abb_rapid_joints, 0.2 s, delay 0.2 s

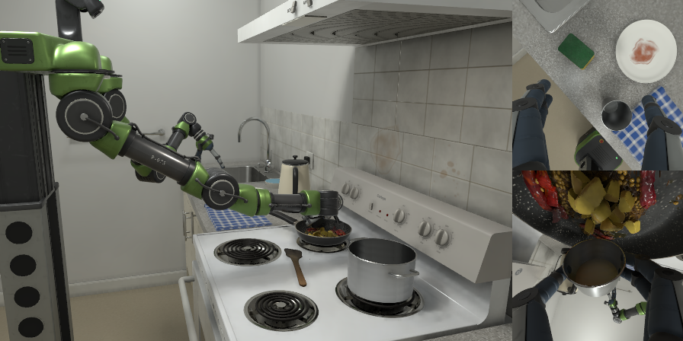R joints -3 51 33 76 -50 145, 795 16 1007, -2 81 -58, -92 -24 -30, 69, tips 0 -47 145, 12 41 146, -12 38 146. L joints 53 37 89 45 -107 95, 520 673 1085, 25 25 -94, 70 -71 0, 126, tips 0 75 145, 12 -74 147, -12 -74 147. Torso joints 655. Camera 212 -1254 1467, 27 94 -21, 96 -27 0
T_ROB_R: MoveAbsJ [-3.2,51.1,32.9,76.3,-50.1,145.3], vmax, fine, tool0;
T_ROB_R: g_MoveTo 69.3;
T_ROB_R: Set_thumb [0.0,-47.2,145.0];
T_ROB_R: Set_index [11.5,40.8,146.4];
T_ROB_R: Set_middle [-11.5,37.5,146.1];
T_ROB_L: MoveAbsJ [53.5,37.3,89.4,45.1,-107.0,95.0], vmax, fine, tool0;
T_ROB_L: g_MoveTo 126.1;
T_ROB_L: Set_thumb [0.0,75.2,145.4];
T_ROB_L: Set_index [11.5,-74.1,146.5];
T_ROB_L: Set_middle [-11.5,-74.1,146.5];
Set_torso [654.7];

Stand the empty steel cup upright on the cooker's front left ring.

T_ROB_R: MoveAbsJ [-3.3,50.4,34.6,75.5,-50.3,146.6], vmax, fine, tool0;
T_ROB_R: g_MoveTo 54.5;
T_ROB_R: Set_thumb [0.0,-22.9,142.2];
T_ROB_R: Set_index [11.5,21.1,143.3];
T_ROB_R: Set_middle [-11.5,17.7,141.7];
